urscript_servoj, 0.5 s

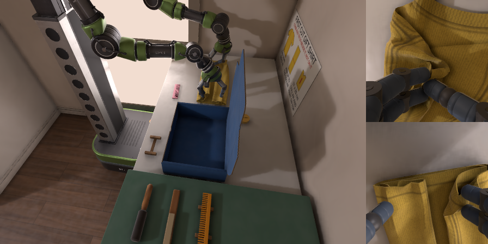R joints -15 10 76 -20 -42 -151, 607 -114 44, 12 1 -99, -99 8 -12, 71, tips 0 -45 145, 12 44 147, -12 44 147. L joints -8 25 57 -11 -64 -158, 588 155 33, -35 -1 -94, 92 20 -34, 0, tips 0 5 141, 12 -6 144, -12 -5 143. Torso joints 740. Base. Camera 625 -883 730, -14 63 -76, 98 19 -2
servoj([-0.2531, 0.1757, 1.3291, -0.3438, -0.7389, -2.6431]) # right
rq_move(110) # right
set_thumb([0.000, -0.045, 0.145]) # right
set_index([0.012, 0.044, 0.147]) # right
set_middle([-0.012, 0.044, 0.147]) # right
servoj([-0.1481, 0.4294, 0.9911, -0.1858, -1.1102, -2.7531]) # left
rq_move(255) # left
set_thumb([0.000, 0.005, 0.141]) # left
set_index([0.012, -0.006, 0.144]) # left
set_middle([-0.012, -0.005, 0.143]) # left
set_torso([0.740])
set_base([0.000, 0.000, 0.0000])

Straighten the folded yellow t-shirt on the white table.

servoj([-0.2338, 0.2611, 1.2042, -0.3236, -0.7283, -2.6688]) # right
rq_move(109) # right
set_thumb([0.000, -0.044, 0.145]) # right
servoj([-0.1481, 0.4288, 0.9921, -0.1857, -1.1109, -2.7532]) # left
set_thumb([0.000, -0.010, 0.133]) # left
set_index([0.012, 0.008, 0.138]) # left
set_middle([-0.012, 0.007, 0.137]) # left
